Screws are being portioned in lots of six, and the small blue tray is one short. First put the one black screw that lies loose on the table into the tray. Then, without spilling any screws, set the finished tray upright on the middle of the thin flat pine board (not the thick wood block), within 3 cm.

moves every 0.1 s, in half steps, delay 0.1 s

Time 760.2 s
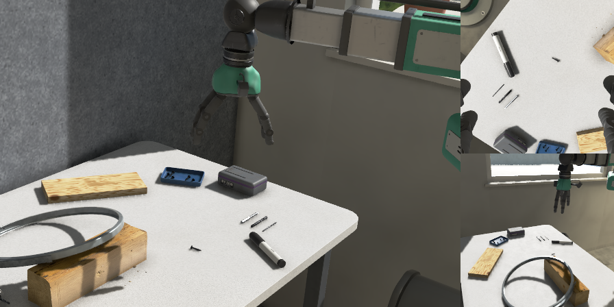C522 R511636611500600500402500483126t518426647i518574647m482574647r482426647e535574602

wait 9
Rt500501500i500499500m500499500r500501500
R500500500502496504500t500509500i500491500m500491500r500509500
R497500499505492509500t500512500i500488500m500488500r500512500
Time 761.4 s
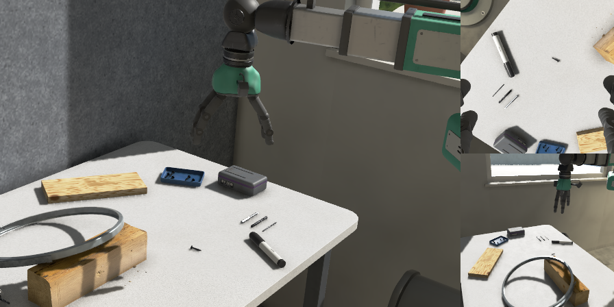C522 R511636611500600500402500483126t518426647i518573647m482573647r482427647e535574602

R496498500507486514500t500511500i500489500m500489500r500511500
R494496501511478521500t500507499i500490499m500490499r500510499
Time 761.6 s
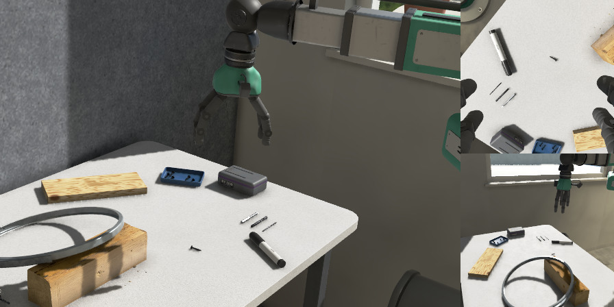C522 R511636611497600501402497480114t518435647i518565647m482565647r482435647e537574601

R491494500514474522500t500505500i500489500m500489500r500511500
R491490500516474521500t500505500i500489500m500489500r500511500
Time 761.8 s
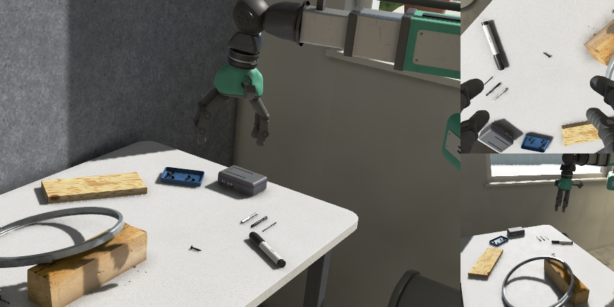C522 R510635611489599505405491471103t518440647i518559647m482559647r482441647e541574600

R491488500516474521500t500506500i500488499m500488499r500512499
R492486502515474519500t500508500i500489495m500489495r500511495
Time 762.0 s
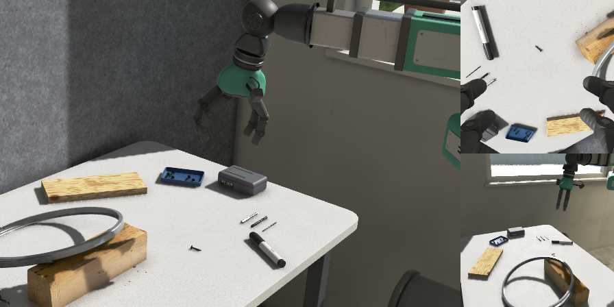C522 R508634611480598509409485461093t518443647i518552647m482552647r482448647e545574597

R492486502518472518500t500508500i500488490m500488490r500512490
R489484501519472515500t500509499i500487486m500487486r500513486
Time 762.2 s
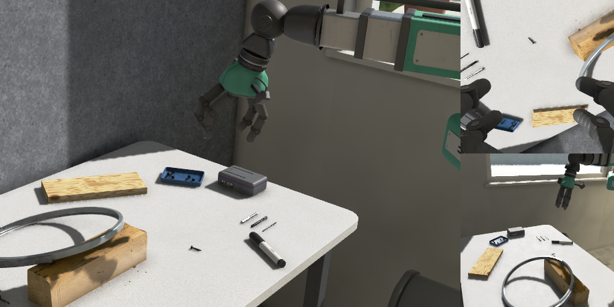C522 R507633611472595512415481451080t518448647i518544645m482544645r482456645e549574596

R489484501518472513500t500509495i500489489m500489489r500511489
R488484502520472512500t500509492i500490494m500490494r500510494
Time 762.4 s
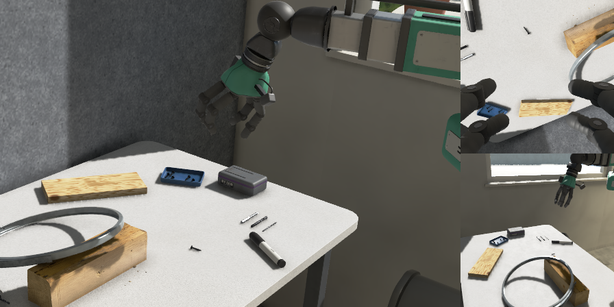C522 R506631611465592516422480441065t518454646i518535637m482535637r482465637e552574594

R488486502521472509500t500510488i500491498m500491498r500509498
R487486500520470508500t500511488i500494499m500494499r500506499
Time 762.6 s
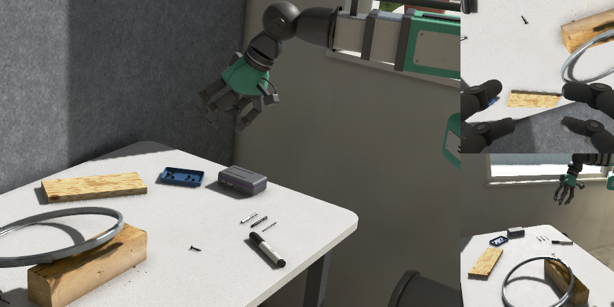C522 R504629612459589518430482431052t518460642i518528631m482528631r482472631e554574593

R487486500521470505500t500509493i500494500m500494500r500506500
R488490502519470501500t500507497i500495500m500495500r500505500
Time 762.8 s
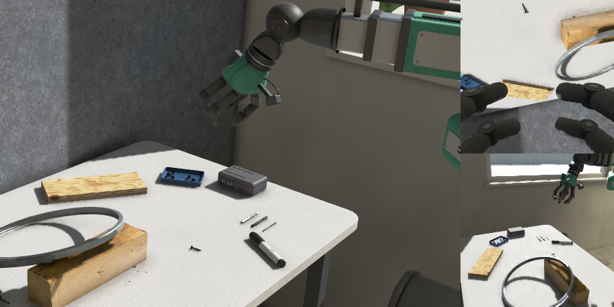C522 R503628612454586520439485422040t518468634i518524631m482524631r482476631e555574592

R488492502517472498500t500507499i500496500m500496500r500504500
R488494502515478499500t500506500
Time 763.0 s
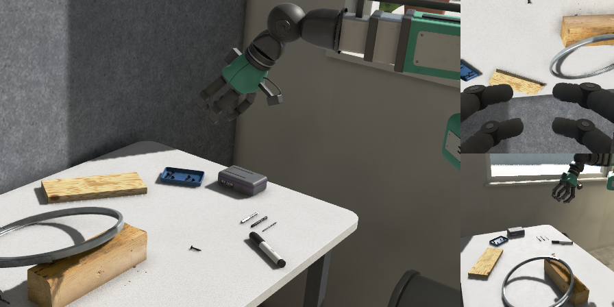C522 R501626612451585521449491414032t518473631i518521631m482521631r482479631e556574592

R491498500511484499500t500505500
R496500500505490497500t500504500
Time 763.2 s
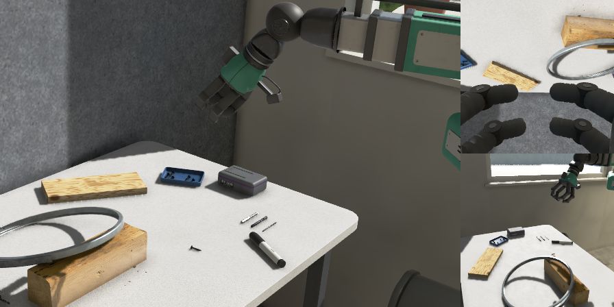C522 R500626612449584522457497410026t518477631i518519631m482519631r482481631e555574592

Rt500501499i500497499m500497499r500503499
Rt500504498i500492497m500492497r500508497
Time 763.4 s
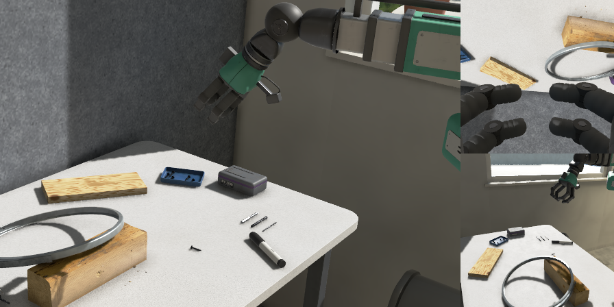C522 R499626612449583521461500408023t518480631i518519631m482519631r482481631e555574592

R500500500500500500500t500501499i500498499m500498499r500502499
R500500500t500501501i500503501m500502501r500497501
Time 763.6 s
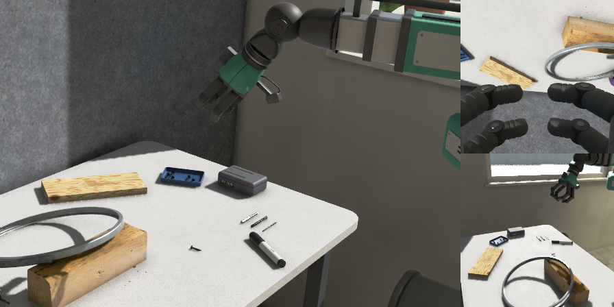C522 R499626612449584521461500408019t518481630i518516630m482516630r482484630e554574592

Ri500504502m500504502r500496502
R500504500
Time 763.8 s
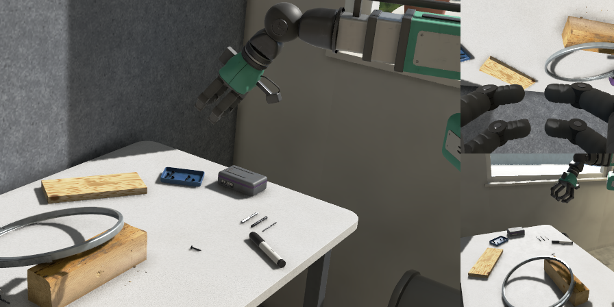C522 R499626612449584521461500408018t518482630i518515629m482515629r482485629e554574592

R500512500e500514500
R500524500m500501500e500524500
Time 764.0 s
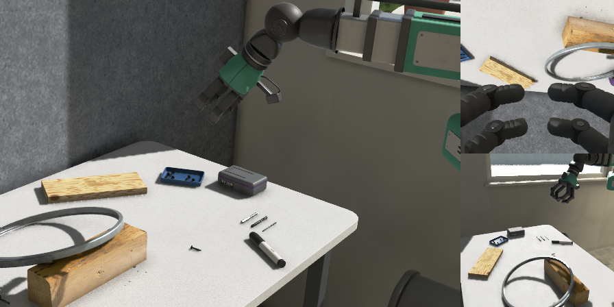C522 R499626612449584521461500408020t518482631i518517631m482517631r482483631e554575592

R500532500e500532500
R500540500e500538500
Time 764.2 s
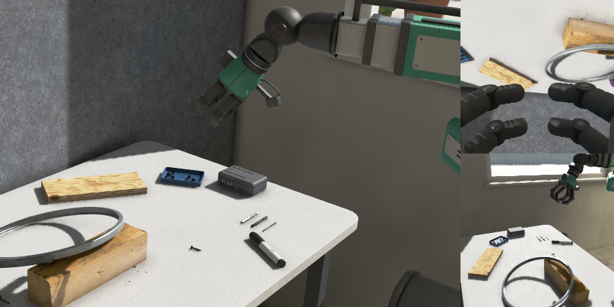C522 R499628612449584521461500408020t518482631i518517631m482518631r482483631e554577592

R500548500e497542499
R500554500e494544501
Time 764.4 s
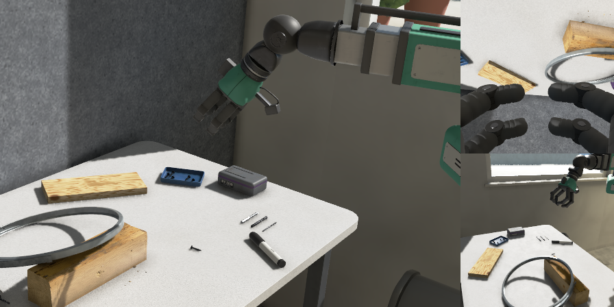C522 R499633612449584521461500408020t518482631i518517631m482518631r482483631e554581592

R500556500e494542501
R500554500e496542502
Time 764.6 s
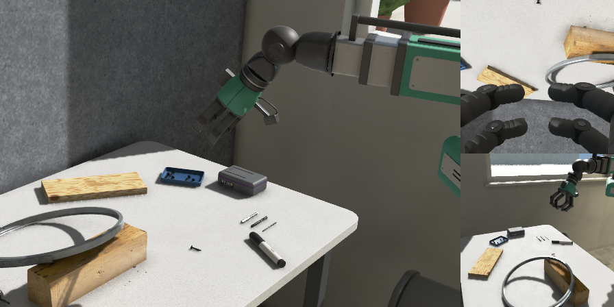C522 R499638612450584521461500408020t518482631i518517631m482518631r482483631e554586592

R500550500e500542500
R500550500e500542500
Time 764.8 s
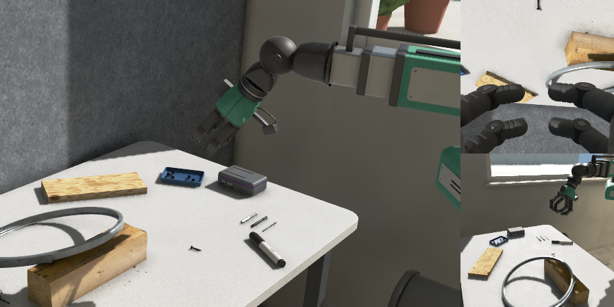C522 R499644612451585521461500408020t518482631i518517631m482518631r482483631e554591592

R500552500e497542499
R500552500e497542499
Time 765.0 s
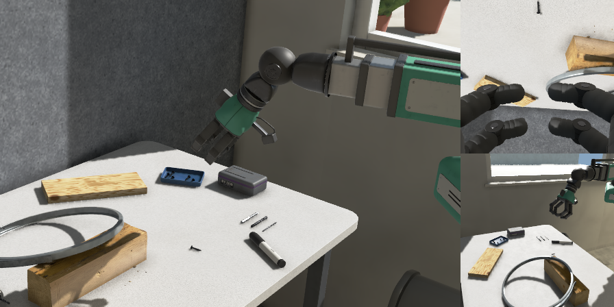C522 R499648612451584521461500408020t518482631i518517631m482518631r482483631e554597592

R500552500e498542501
R500552500e498542501
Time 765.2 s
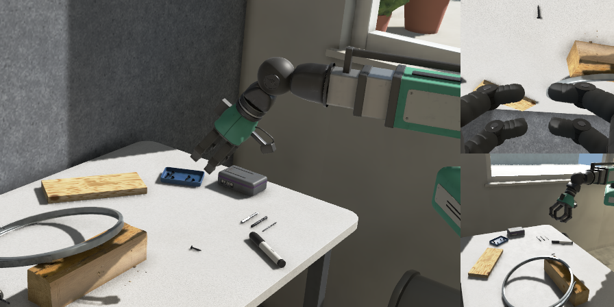C522 R499654612451585521461500408020t518482631i518517631m482518631r482483631e554602592

R500552500e500542500
R500550500e500542500
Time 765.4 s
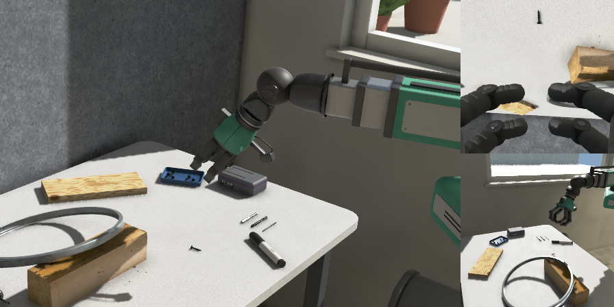C522 R499659612451585521461500408020t518482631i518517631m482518631r482483631e554606592

R500550500e500542500
R500552500e497542499
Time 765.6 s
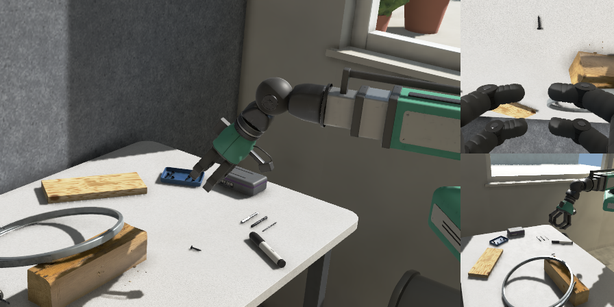C522 R499663612451585521461500408020t518482631i518517631m482518631r482483631e554612592

R500552500e497542499
R500552500e498542501
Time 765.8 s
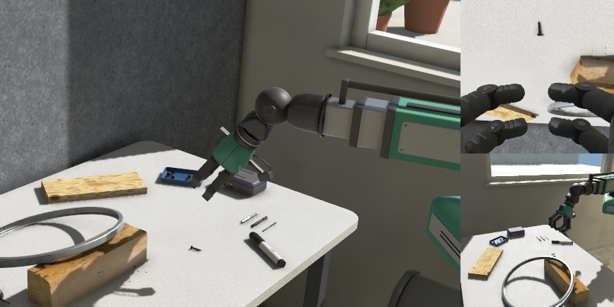C522 R499668612451585521461500408020t518482631i518517631m482518631r482483631e554616592

R500550500e500542500
R500550500e500542500
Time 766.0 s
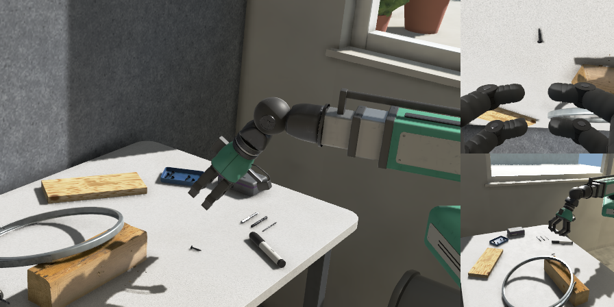C522 R499673612451585521461500408020t518482631i518517631m482518631r482483631e554621592

R500550500e500542500
R500550500e500542500
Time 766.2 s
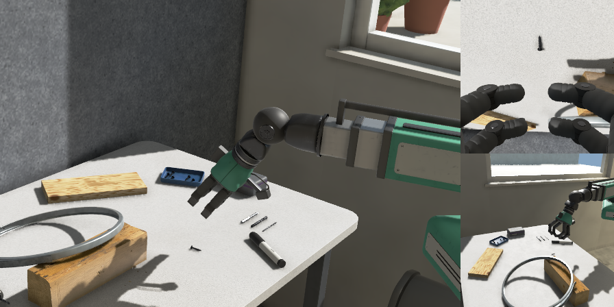C522 R499678612451584521461500408020t518482631i518517631m482518631r482483631e554626592

R500544500e502542499
R500536500e505540497
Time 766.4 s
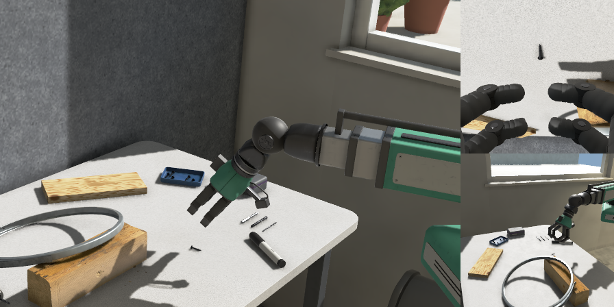C522 R499683612451584521461500408020t518482631i518517631m482518631r482483631e554631592

R500526500e504528498
R500512500e500514500
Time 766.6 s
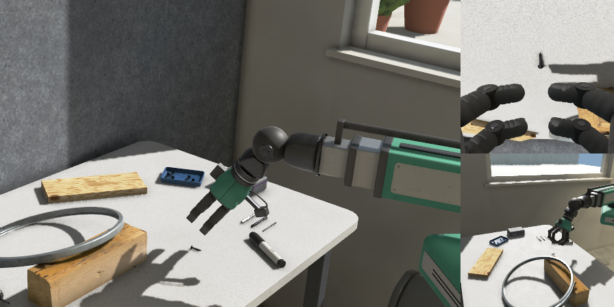C522 R499688612449584521461500408020t518482631i518517631m482518631r482483631e554636592

hold
hold
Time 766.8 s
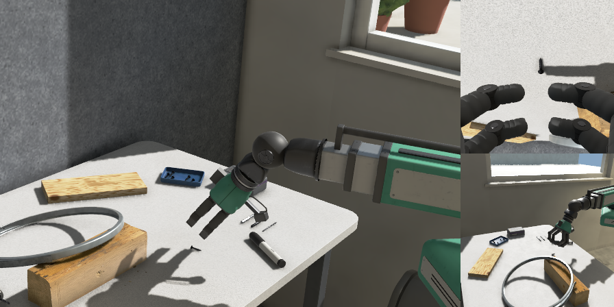C522 R499689612449583521461500408020t518482631i518517631m482518631r482483631e555638592

R496506500498498496500
R491512500496498488500
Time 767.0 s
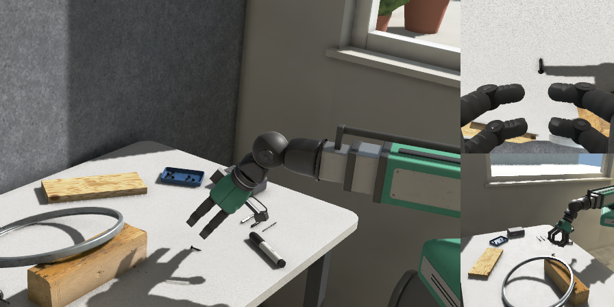C522 R499689612449583521461500408020t518482631i518517631m482518631r482483631e555638592

R481522503492496480500
R476528506490492472500
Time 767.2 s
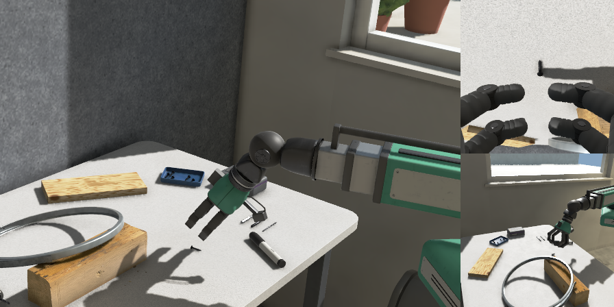C522 R498690612452586520462500408020t518482631i518517631m482518631r482483631e552638593

R476530506489492470500
R479526502489494470500
